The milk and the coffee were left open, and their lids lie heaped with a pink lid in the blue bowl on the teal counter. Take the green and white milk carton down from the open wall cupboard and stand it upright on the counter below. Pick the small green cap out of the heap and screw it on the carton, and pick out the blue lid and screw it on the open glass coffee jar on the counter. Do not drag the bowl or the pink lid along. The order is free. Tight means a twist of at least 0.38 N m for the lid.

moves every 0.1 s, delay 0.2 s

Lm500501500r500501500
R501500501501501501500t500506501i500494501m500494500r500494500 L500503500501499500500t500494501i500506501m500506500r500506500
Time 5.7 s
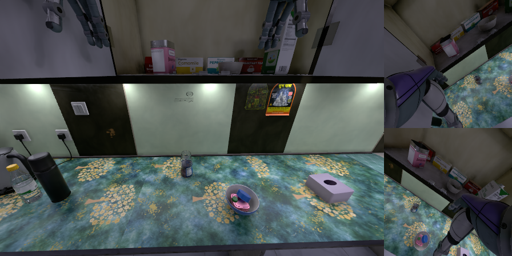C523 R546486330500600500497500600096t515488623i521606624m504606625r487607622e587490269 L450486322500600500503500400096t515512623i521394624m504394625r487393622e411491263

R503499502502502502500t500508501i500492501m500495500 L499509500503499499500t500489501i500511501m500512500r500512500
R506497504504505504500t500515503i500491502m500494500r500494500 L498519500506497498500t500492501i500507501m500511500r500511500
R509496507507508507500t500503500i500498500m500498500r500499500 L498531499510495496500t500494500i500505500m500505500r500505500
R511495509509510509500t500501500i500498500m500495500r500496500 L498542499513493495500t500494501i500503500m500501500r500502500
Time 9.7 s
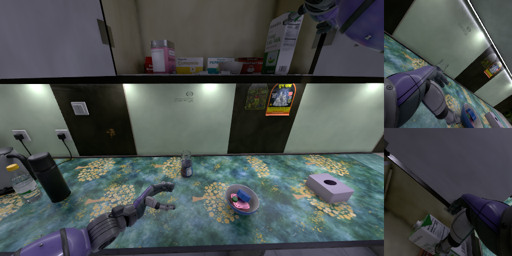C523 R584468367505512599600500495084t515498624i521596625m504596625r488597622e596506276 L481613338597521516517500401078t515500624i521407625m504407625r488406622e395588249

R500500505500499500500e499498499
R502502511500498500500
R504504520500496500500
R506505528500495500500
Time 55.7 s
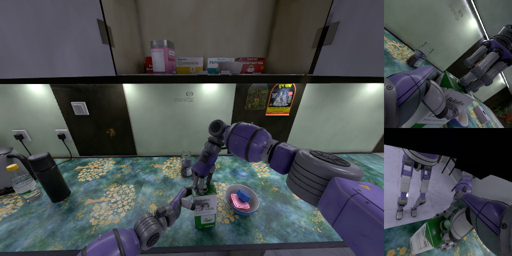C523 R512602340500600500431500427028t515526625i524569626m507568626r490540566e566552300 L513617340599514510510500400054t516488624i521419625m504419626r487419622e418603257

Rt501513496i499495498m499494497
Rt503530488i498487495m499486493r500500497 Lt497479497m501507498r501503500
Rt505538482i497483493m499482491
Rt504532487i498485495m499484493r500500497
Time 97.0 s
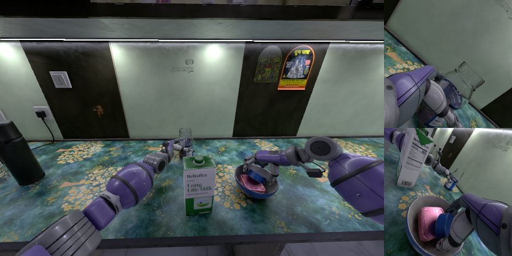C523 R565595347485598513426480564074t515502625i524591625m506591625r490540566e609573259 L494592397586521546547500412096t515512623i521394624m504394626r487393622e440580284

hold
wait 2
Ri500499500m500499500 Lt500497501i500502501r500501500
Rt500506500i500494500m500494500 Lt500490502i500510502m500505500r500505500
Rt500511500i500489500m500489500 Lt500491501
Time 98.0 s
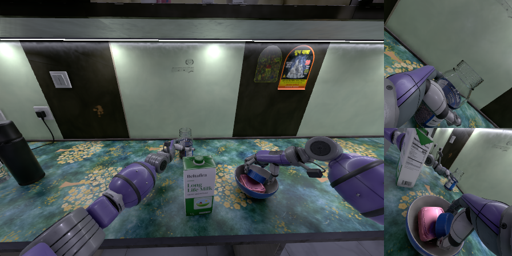C523 R565595347485598513426480564062t515508625i524585625m506586625r490540566e609573259 L495592398586521546548500412087t515503624i521404626m504399626r487398622e441579284

Rt503544488m499476494r500500497 Lm500504500r500504500
Rt504546486i498473495m499473493r500500497 Lt500495500i500504500m500504500r500504500
Rt503545486i498474495m500475493 Lt500495500i500504500m500504500r500504500
Rt503540489i499478496m500477494r500501497 Lt500495500i500504500m500504500r500504500
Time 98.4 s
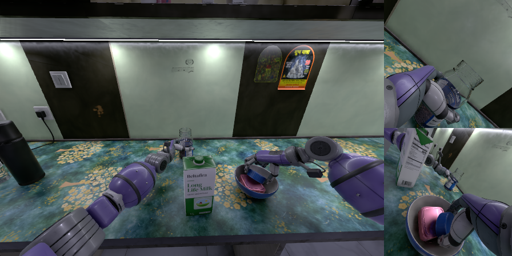C523 R565595347485598513426480564058t515511625i523584625m506585625r490540562e609573259 L495592398586521546548500412075t515497624i521409626m504404626r487404622e441579284

Rt502534492i499482497m500482496 Lt500496500i500499500m500504500r500504500
Rt501527495i499486498m500486497r500501497 Lt500501500m500505500r500504500
Rt500521497i499490499m500489498r500501497 Lt500501500m500505500r500505500
Rt500516499i500492500m500491499 Lm500505500
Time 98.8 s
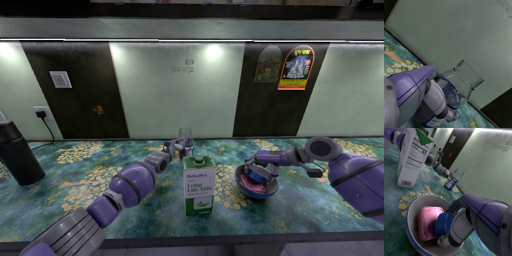C523 R565595347485598513426480564058t515510624i524583625m506584625r490541559e609573259 L495592398586521546548500412068t515492624i521410625m504409626r487409622e441579284

Rt500514499i500493500m500492499r500501498 Lm500505500r500499500
Rt501517499i499492500m500491499 Lm500505500
Rt501528496i499488499m500487498r500501500 Lm500505500r500499500
Rt503542490i498480497m499480495r500500501 Lt500490500i500505500m500502499r500501500
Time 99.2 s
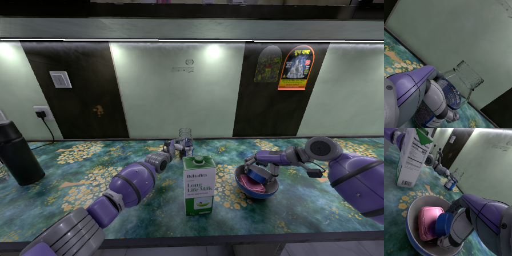C523 R565595347485598513426480564060t515509624i524583625m506584625r490543556e609573259 L495592398586521546548500412067t515494624i521409626m505415626r487410622e441579284

Rt504548486i498476496m499476494 Lt501471497i500515500m500507498r500503500
Rt504548485m499475493 Lt503455490i499524498m500512497r500506500
Rt504546486 Lt504455488i499524498m500516497r500507500
Rt503542488i498478496m500477494r500501499 Lt504454486i500526496m500519496r500508500
R500499500t503535492i499482497m500481496 L499499500t504455486
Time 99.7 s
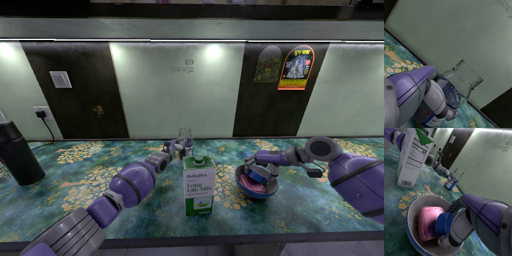C523 R565595347485598513426480564058t515511625i524583625m506584625r490543556e609573259 L495592398586521546548500412058t515488624i521414625m505416625r487411622e441579284

R500496500t502527496i499486499m500486498 L499498500i500525497r501508500
R501491499t501520497i500490499m500489498 L500495500
R501486499t501515499i499492500m500491499 L500492500
R502478499t501512499i499494500m500493499 L500489500501500500500
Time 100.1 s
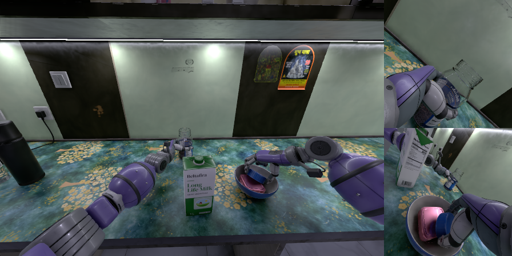C523 R565595347485598513426480564058t515510624i524583625m506584625r490544556e609573259 L495592398586521546548500412056t515488624i521416624m505418625r487412622e441579284

R501470499t501517499i499492500m500491499 L500489500
R501465499t502528496i499487499m500486497r500499501 L500490500
R501466499t503542490i499479497m500479495 L500493500
R501473499t504549485i498475495m499475493 L500496500
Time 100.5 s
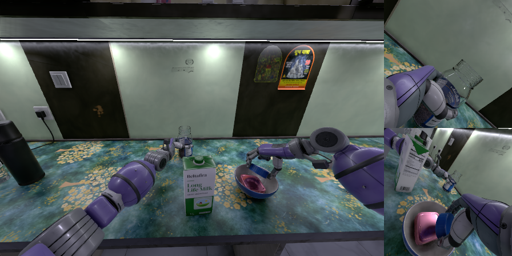C523 R565586346485598513426480564060t515509624i524583626m506584625r490544555e610570260 L495589398586521547548500412056t515488624i520416624m505418625r488412622e440580284

R500480499m499475493
R500490499t504547486i498476495m499476493
R500496500t503542489i499479497m500478495r500501499
Rt502534493i499483498m500483496
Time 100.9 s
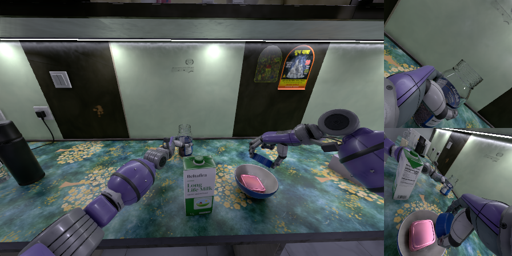C523 R566575346485598513426480564058t515510624i524582626m506584625r490543556e610566263 L495587398586521547548500412056t515488624i520416624m505418625r488412622e440579284

R500500500t501526496i499487499m500487498
Rt501518498i499491499m500490498
R497498500501499500500t500513499i499494499m500493499 L499499497
R493496500502497500500t500511499i499495499m500494499 L497499492
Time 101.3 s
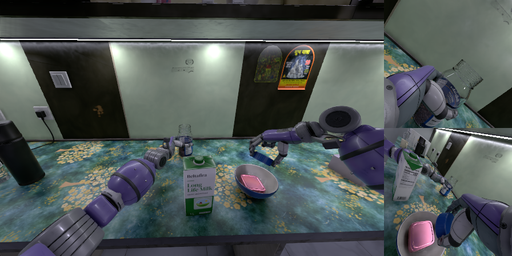C523 R566574346485598512426481564058t515510625i524583626m506584625r490544556e609565264 L495587398586521547548500412056t515488624i520416624m505418625r488412622e440579284

R484492500503492500500t501518498i499492499m500491498r500499501 L492499484500502500500
R474487501505487500500t502530495i499486499m500485497 L489499475500504500500
R463481502508482500500t503545488i498478497m500478494 L484499464500505500500
R455477502509479500500t504549485i498475496m499475493 L480500455500506500500
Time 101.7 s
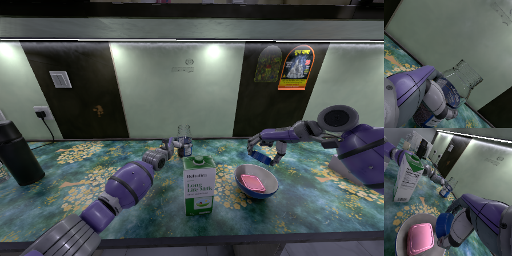C523 R562572346484598514423479560060t515509624i524583625m506584625r490543556e608565265 L494587395586521546547500412056t515488624i520416624m505418625r488412622e437582282

R450475502510476500500t504548486i498476496 L478499449500507500500
R448474502511475500500t504545487i498477496m499477494 L477499446500508500500
R448474502511475500500t503539490i499480497m500480495r500501499 L477499445500508500500
R448473503511475500500t502531494i499484498m500484497 L477499444500508500500
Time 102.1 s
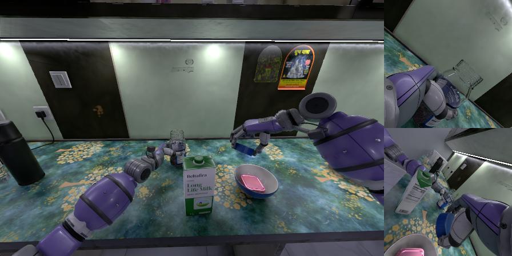C523 R545563347479596521409473532058t515510624i523582625m506584625r490543556e599564276 L486587378589521540540500409056t515488624i520416624m505418625r488412622e421589270

R447475502511474500500t501523497i500488499m500488498e463480528 L476499444500508499500
R448479500512474500500t501517498i499491499m500491498 L477499445500508499500
R448485497512472500500t501514499i499493500m500492499 L480502451500507500500
R448490495512472501500t501513499i499494500m500493499 L485505463500506500500
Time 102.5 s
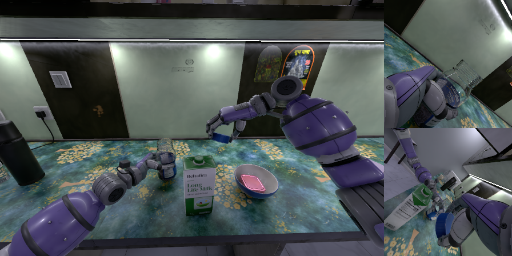C523 R523553348471592526404472493059t515510624i524583625m506584625r490544556e585558288 L477586355593520531531500405056t515488624i520416624m505418625r488412622e402587254

R448496493513471501500t501521498i500491499m500490498r500499501 L490510477
R448501491513470500500t502533494i499484498m500484497 L495512490
R447507488514468499500t504548487i498476496m500476494e459481509 L500510497
R446510485514467500500t504548486e460477507 L500507500500501500500r499508499
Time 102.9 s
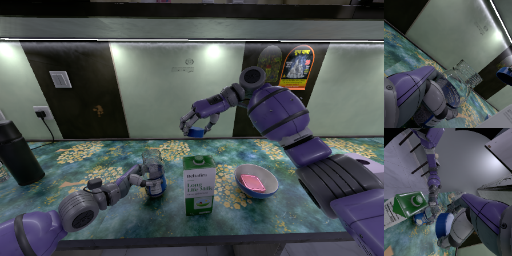C523 R504548347460588528414475456060t515509624i523583625m506584625r490544555e567552296 L471588340595520524524500403056t515488624i520416624m505418625r488412622e390579242

R448513485514468500500e457477504 L500504500
R450514486514469500500t503544488i498479496m499478494e450479500
R462516489511476500500t503538491i499481497m499481495r500501499e460484499
R479517494506487500500t502530495i499485499m499485497e481493499
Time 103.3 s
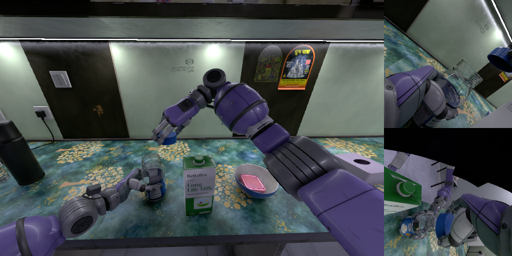C523 R479551341448582522447490416058t515510624i524582625m507583625r490543556e549543298 L470591338595520523523500403055t515488624i520416624m505418625r487412621e389578242

R494515499t501523497i499489499m500489498e498500500
R499511500501499501500t501517498i499492499m500491498e504502501 L501501501
R500506500t501514499i500493500m500493499e504501501
R500503500500500500500t501516499i500492500m500491499e501501501 L500501500
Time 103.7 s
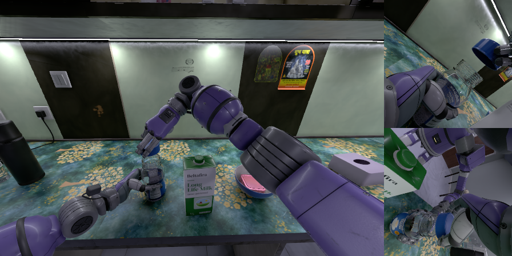C523 R468558338443580518468499405059t515510625i524583626m506584625r490544556e539539298 L470592338595520523523500403055t516488624i520416624m505419625r487412621e389578242

Rt501526497i499488499m500487498r500499501
Rt503540491i498481497m499480495
Rt504549485i498476495m499476493
Ri498476495m499476493
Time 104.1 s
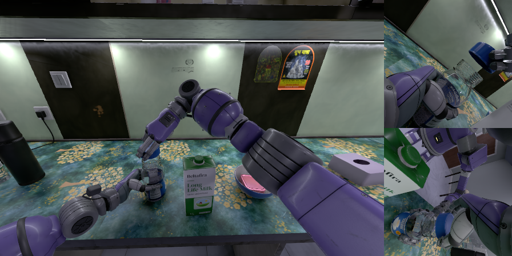C523 R468560338443580518469499405059t515509625i524583626m506584625r490543556e540540298 L470592339595520523523500403055t516488624i520416624m505419625r487412621e389578242

Rt504547486i498477496
R500502501499500500500t503543488i498478496m500478494r500501499
R500505501498500499500t502535492i499482498m500482496
R500509500497499498500t501527495i499487498m500486497 Lt502455486i501524497r501508500
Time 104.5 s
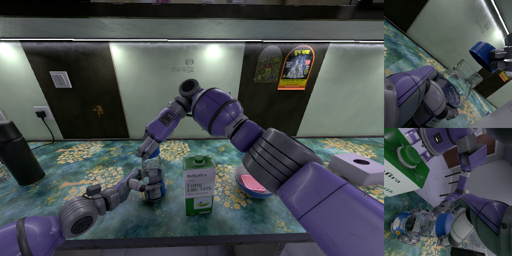C523 R467559338443580518469499405058t515510625i524582625m506583625r490543556e540540298 L470592339595520523523500403055t516488624i520416624m505419625r487412621e389578242

R500512500t500520497i500490499m500490498
R500512501499499499500t500515499i500493500m500492499e499500500
R501509501t500513499i500494500m500494499e502499501
R501505501t501517499i499493500m500492499
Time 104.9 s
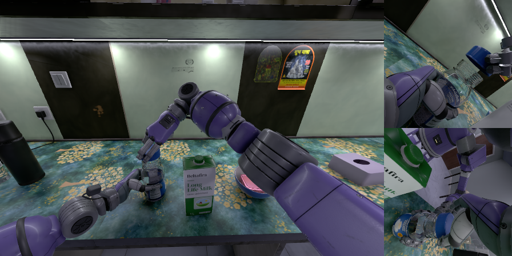C523 R468562338444581515469497405059t515509624i524582625m506583625r490544555e538541298 L470592339595520523523500403055t516488624i521416624m505419625r487412621e389578242

R500503500500501500500t502527497i499488499m500488498r500499501
R500503500500504500500t503540491i498481497m500481495
R500503500500508500500t504548486i498476496m499476494
R500503499500513500500m499476493
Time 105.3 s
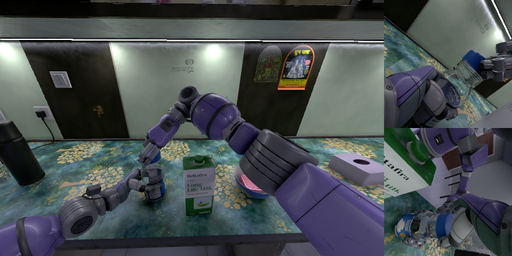C523 R468565338444582515469497405059t515509624i524583626m506584625r490543556e539541298 L470592339595520523523500403055t515488623i521416624m505419625r488412621e389578242

R499503498500516499500m499477494
R499503498500518500500t505543489i499479497m500478495r500501499
R499503499500518500500t504535492i499483497m500482496
R499503499500515500500t504527496i499487499m500486498
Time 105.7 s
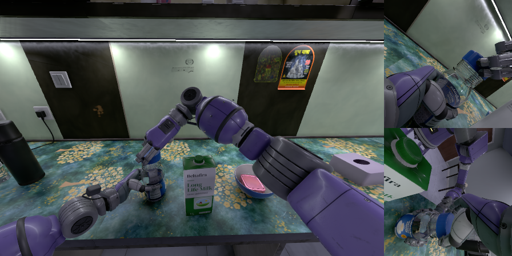C523 R468565338448582524455497411058t514510624i523582625m506583625r490543556e547545298 L470592338595520523523500403055t515488623i521416624m505419625r488412621e389578242

R499503500500510500500t503520497i499490499m500490498
R499503500500506500500t502516499i499493500m500492499
Rt500512499i500494500m500494499
Rt500516499i500493500m500492499
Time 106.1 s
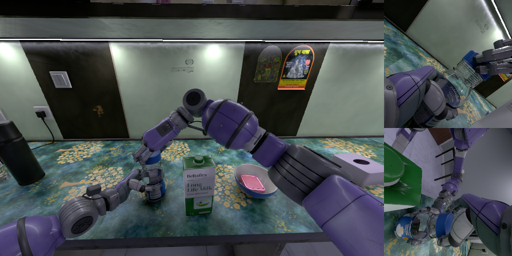C523 R468565337453582533439496421059t515510625i524583625m506583625r490544555e555548298 L470592338595520523523500403055t515488623i521416624m505419625r488412621e389578243

Rt501527496i499488499m500488498r500499501
Rt503542490i499480497m500480495r500499502e502497500
R499503501500504499500t505550485i498475496m500476494r500499501
R499503500500509499500t505549485
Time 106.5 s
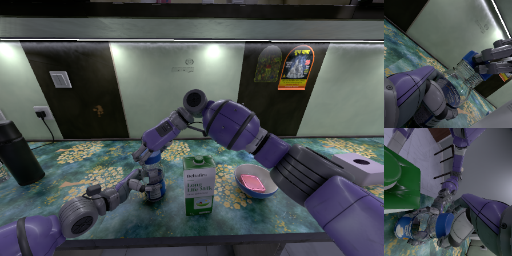C523 R468565337454582535436496423059t515509624i524583625m506583625r490543556e556549298 L470592338595520523523500403055t515488623i521416624m505419625r488412621e389578242

R499503499500514499500t504546487i498477496m499477494r500501499
R498503499500518500500t504541489i499480496m499480495
R498503499500520500500t503534493i499484498m499484497
R498503499500519500500t502525496i499488499m500488498
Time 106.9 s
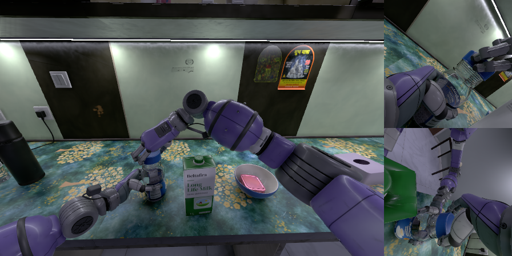C523 R467565337458582539428496431058t515510624i523582625m506583625r490543557e559548298 L470592338595520523523500403055t515488623i521416624m505419625r488412621e389578243

R498500499501516500500t501519498i499491500m500491499
R499499499501511500500t500514499i500493500m500492499
Rt500512499i500494500m500493499
Rt500518498i500491499m500491498
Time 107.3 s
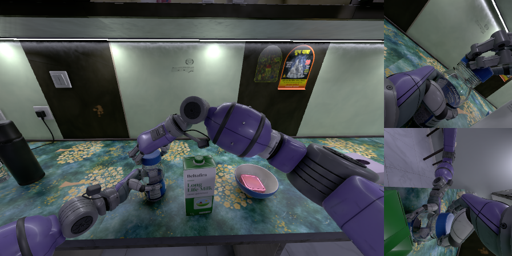C523 R467566337470582549413496451059t516510624i524583625m506584625r490544556e564547297 L470592338595520523523500403055t515488623i521416624m505419625r488412621e389578242

Rt501530495i499486498m500486497r500499501
Rt503544488i498478496m500478494
Rt504548486i498476496m499477494
R500501501500496500500t504546487i498477496m499477494r500500499
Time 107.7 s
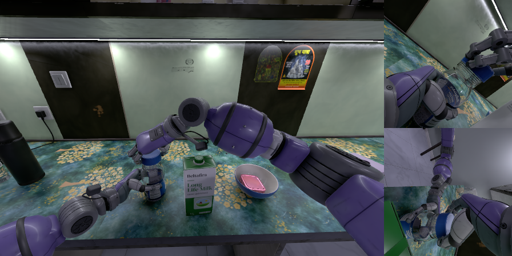C523 R467566337472582550410497456059t515509624i524582625m506583625r490543556e565547297 L470592338595520523523500403055t515488623i521416624m505419625r488412621e389578242

R501502501500491500500t503543489i498478497m499478495
R502503502499483500500t503537492i498481498m500481496
R502504503499476500500t502529495i499486498m500485497e485503502
R502505504500470500500t501522497i499489499m500489498r500501500
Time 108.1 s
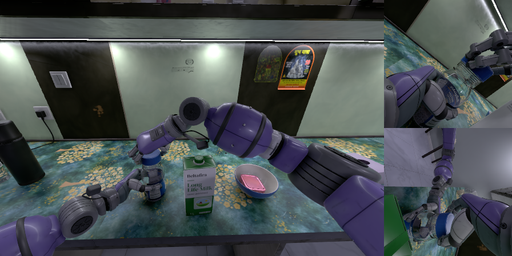C523 R467566337469582549413497450058t515510624i524582625m506583625r490543556e564548297 L470592338595520523523500403055t515488623i521416624m505419625r488412621e389578242

R502506504501468500500t501517498i500492499m500491498
R502506503500470500500t500514499i500493500m500493499
R502505503500473500500t500517499i500491500m500491499
R501503503500480500500t501526497i499487499m500486498r500499501
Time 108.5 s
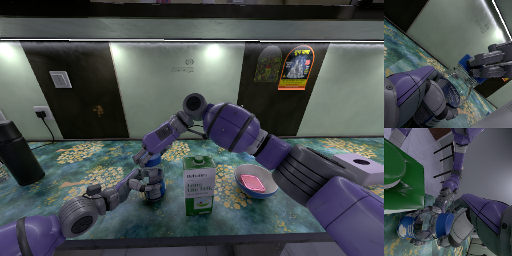C523 R467568337453582533439496421059t515510624i524583625m506584625r490543556e555549298 L470592339595520523523500403055t515488623i521416624m505419625r488412621e389578242

R500502502t503539491i498480497m499480495
R500501500501507499500t504547486i498475495m499475493
R499501498501522499500t504548485e536512500
R499501497500535499500t505546486r500500499
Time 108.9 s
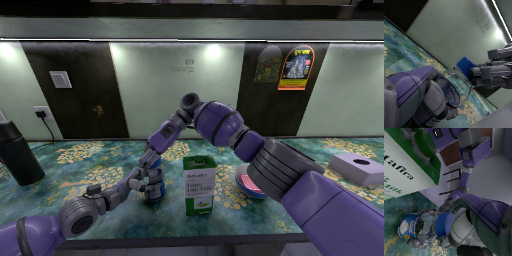C523 R468569338445582518464496407059t515510624i524583626m506584626r490543556e543545298 L470592339595520523523500403055t516487623i521416624m505419625r488412621e389578242

R498501496500544500500t504540490i498479497m499479495 L501500500
R497501496500546500500t503533493i498483498m500482496r500501499e540498495
R496501496500544501500t502524496i498487498m500487497e526486497
R495501497500543501500t501516498i499491499m500491498e511487499
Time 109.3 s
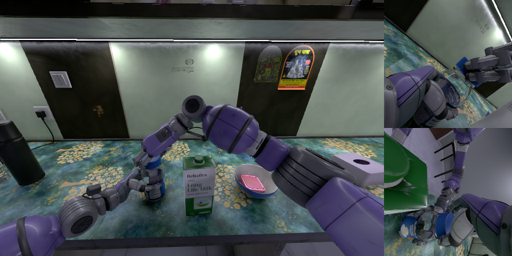C523 R467569337459582540428498431058t515511625i524583625m506584625r490543556e559550297 L470592339595520523523500403055t515487623i521416624m505419625r488412621e389578243

R495501498500542501500t501512499i499493500m500493499
R495501499500542501500t501512499
R494501500501545501500t502519498i499491499m500490498r500499501 Lt504455487i500523498m499517496r499508499
R493500501501550500500t503531495i499485498m500485497
